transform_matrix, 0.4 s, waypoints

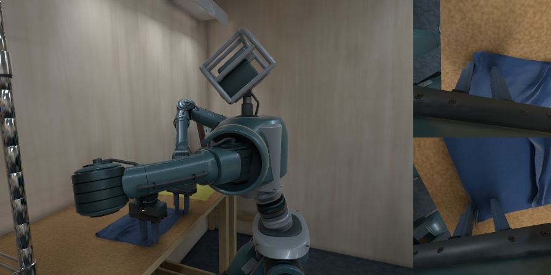R 284 -41 13, 2 4 -100, 98 -18 2, 30. L 315 170 13, 0 -5 -100, 98 -18 1, 30. Base. Camera -30 832 434, 23 -96 -14, -97 -23 -2
right matrix: 0.180 0.983 0.023 0.284 0.983 -0.181 0.037 -0.041 0.040 0.016 -0.999 0.013; gripper: 0.030
left matrix: 0.180 0.984 0.000 0.315 0.983 -0.180 -0.047 0.170 -0.046 0.009 -0.999 0.013; gripper: 0.030
base: 0.000 0.000 0.000

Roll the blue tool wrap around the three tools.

right matrix: 0.180 0.984 0.017 0.293 0.983 -0.180 0.039 -0.044 0.042 0.010 -0.999 0.010; gripper: 0.010
left matrix: 0.180 0.984 -0.013 0.324 0.983 -0.180 -0.045 0.169 -0.047 -0.004 -0.999 0.010; gripper: 0.010
